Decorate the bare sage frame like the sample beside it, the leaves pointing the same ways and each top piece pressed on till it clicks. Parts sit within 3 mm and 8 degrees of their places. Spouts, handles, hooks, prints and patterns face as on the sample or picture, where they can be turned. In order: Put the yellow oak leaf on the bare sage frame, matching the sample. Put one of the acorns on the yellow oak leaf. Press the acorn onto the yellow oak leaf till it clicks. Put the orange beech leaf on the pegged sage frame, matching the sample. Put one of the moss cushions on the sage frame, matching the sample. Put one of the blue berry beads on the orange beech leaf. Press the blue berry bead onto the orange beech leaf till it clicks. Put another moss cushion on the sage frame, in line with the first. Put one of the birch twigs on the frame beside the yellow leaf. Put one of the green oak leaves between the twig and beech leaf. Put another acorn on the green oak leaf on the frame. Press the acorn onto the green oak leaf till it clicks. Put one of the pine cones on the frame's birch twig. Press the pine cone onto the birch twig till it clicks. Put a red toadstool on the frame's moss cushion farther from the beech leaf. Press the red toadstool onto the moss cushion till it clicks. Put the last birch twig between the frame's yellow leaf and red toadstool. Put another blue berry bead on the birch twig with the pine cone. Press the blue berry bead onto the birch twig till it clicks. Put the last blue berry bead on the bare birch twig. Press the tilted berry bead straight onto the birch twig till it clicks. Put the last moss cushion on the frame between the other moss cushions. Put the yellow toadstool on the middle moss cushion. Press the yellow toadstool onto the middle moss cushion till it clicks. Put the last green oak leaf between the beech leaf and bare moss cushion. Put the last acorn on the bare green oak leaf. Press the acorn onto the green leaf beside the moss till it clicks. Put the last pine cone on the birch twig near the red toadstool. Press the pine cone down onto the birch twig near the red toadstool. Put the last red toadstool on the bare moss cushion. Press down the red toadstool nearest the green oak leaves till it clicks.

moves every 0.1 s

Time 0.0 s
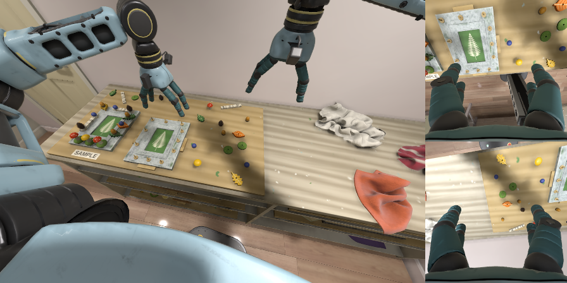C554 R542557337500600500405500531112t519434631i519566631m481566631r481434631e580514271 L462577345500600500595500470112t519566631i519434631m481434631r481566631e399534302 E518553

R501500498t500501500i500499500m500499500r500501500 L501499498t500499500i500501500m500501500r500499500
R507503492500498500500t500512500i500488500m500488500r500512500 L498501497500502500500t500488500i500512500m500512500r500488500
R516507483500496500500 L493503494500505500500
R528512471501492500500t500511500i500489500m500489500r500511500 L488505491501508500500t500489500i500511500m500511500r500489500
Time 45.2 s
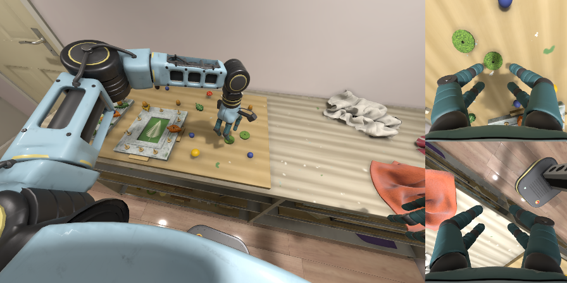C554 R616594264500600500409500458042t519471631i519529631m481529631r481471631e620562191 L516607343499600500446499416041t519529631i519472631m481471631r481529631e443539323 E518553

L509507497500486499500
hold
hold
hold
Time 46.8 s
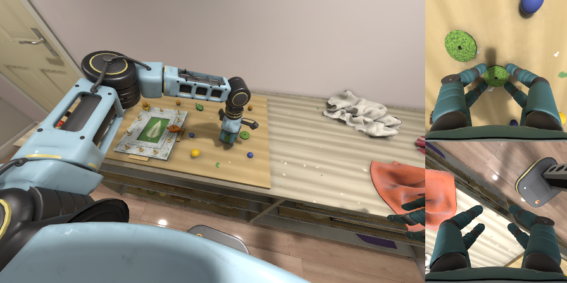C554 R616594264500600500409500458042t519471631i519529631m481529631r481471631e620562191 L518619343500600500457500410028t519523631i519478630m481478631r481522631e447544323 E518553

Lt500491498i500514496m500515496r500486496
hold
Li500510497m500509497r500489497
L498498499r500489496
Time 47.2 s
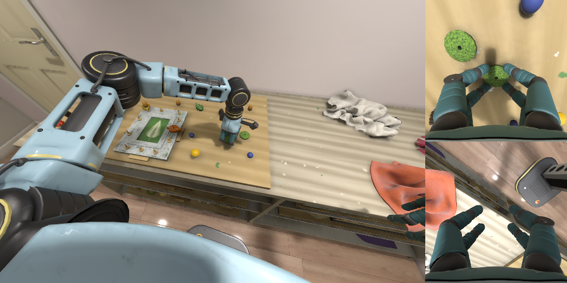C554 R616594264500600500409500458042t519471631i519529631m481529631r481471631e620562191 L518619343500600500457500410020t519519630i519482630m481483630r481518630e447544323 E518553

L498493499
L495485499500499500500i500510497
L487476496500498500500
L476470494500497500500
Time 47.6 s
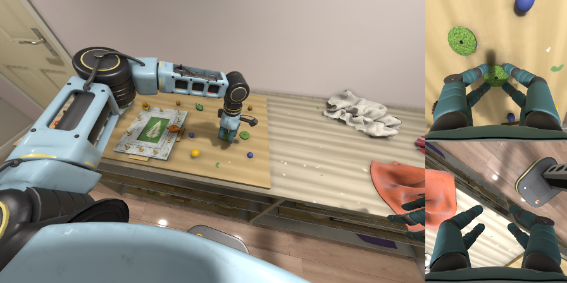C554 R616595264500600500409500458042t519471631i519529631m481529631r481471631e620562191 L516613342500600500458500409020t519519630i519482630m481483630r481518630e444542323 E518553

L461474490500496500500
L448481487500495500500
L441489485500494500500e445492486
L439493484500494500500
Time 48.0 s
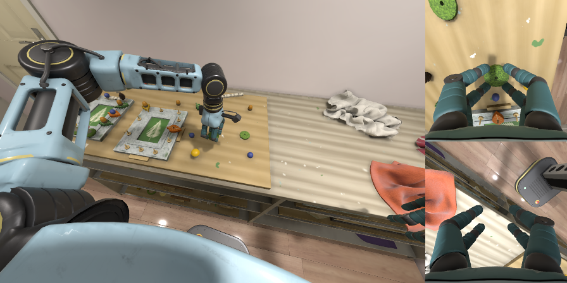C554 R616594264500600500409500458042t519471631i519529631m481529631r481471631e620562191 L498607338501600501464501407020t519519630i519482630m481483630r481518630e427538320 E518553

L439495484499494501500
L439495484499494501500
L438495484499494501500
L438495484499494501500
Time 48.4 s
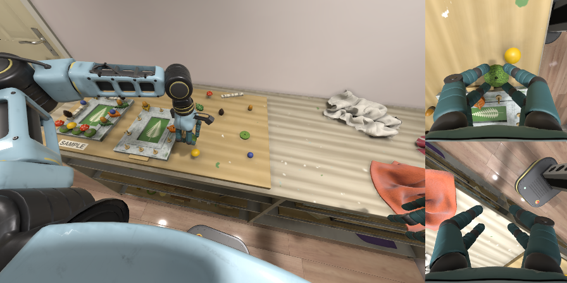C554 R616594264500600500409500458042t519471631i519529631m481529631r481471631e620562191 L480605333501600501470501405020t519519630i519482630m481483630r481518630e407539310 E518553

L438496484499493501500
L439496484499493501500
L441498485500494501500
L445501485500495501500
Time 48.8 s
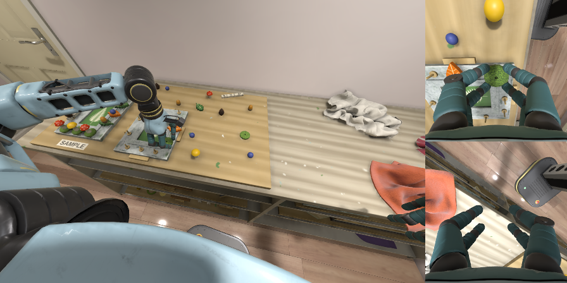C553 R616594264500600500409500458042t519471631i519529631m481529631r481471631e620562191 L456603328501600501478501402020t519519630i519482630m481483630r481518630e389546294 E518553

L455506488499496501500
L467509491499497501500
L482508495499498501500
L492504497
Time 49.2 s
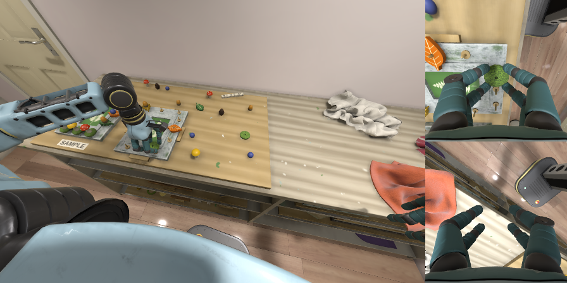C553 R616594264500600500409500458042t519471631i519529631m481529631r481471631e621561191 L446606325501600500482500402020t519519630i519482630m481483630r481518630e382552282 E518553

hold
L499500499
hold
hold
L500503500
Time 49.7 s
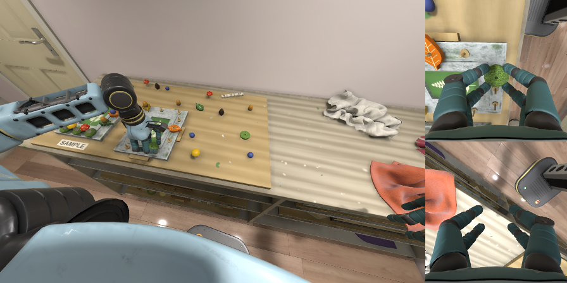C553 R616594264500600500409500458042t519471631i519529631m481529631r481471631e620561191 L445606325500600500482500402020t519519630i519482630m481483630r481518630e382553281 E518553

L500506500
L500509500
L500510499
L500511499
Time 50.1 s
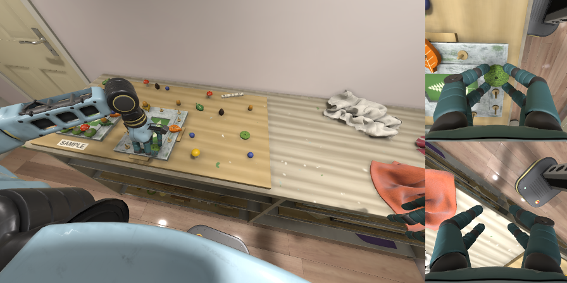C553 R616594264500600500409500458042t519471631i519529631m481529631r481471631e620561191 L445610325500600500482500402020t519518630i519482630m481483630r481518630e382553281 E518553

L499511499
L499510499
L499508499
hold
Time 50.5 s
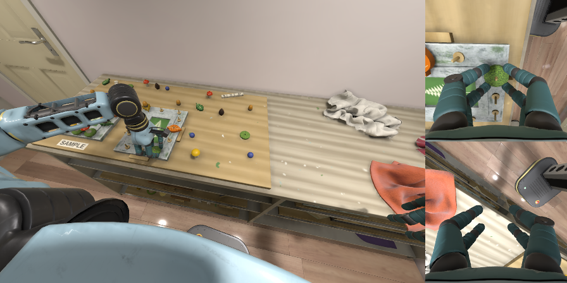C553 R616594264500600500409500458042t519471631i519529631m481529631r481471631e620561191 L445613325500600500482500402020t519518630i519482630m481483630r481518630e382553281 E518553

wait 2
Lt499497499i501508498m501506498r501492498
Lt500499499i500503499m500502499r500497499
Lt500501500i500499500m500499500r500501500
Lt500503500i500497500m500497500r500503500
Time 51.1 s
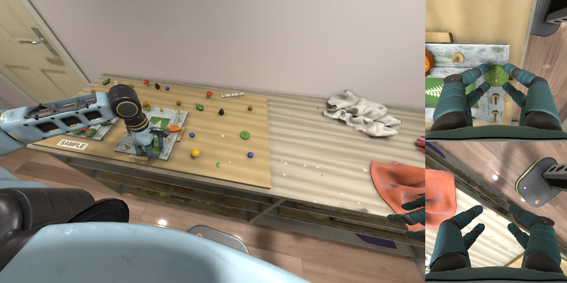C553 R616594264500600500409500458042t519471631i519529631m481529631r481471631e620561191 L445613325500600500482500402023t519520630i519481630m481481630r481520630e382553281 E518553

Lt500504500i500496500m500496500r500504500
hold
Lt500502500
Li500498500m500497500r500502500
L501499499t499502501i500497501m500497501r500502501
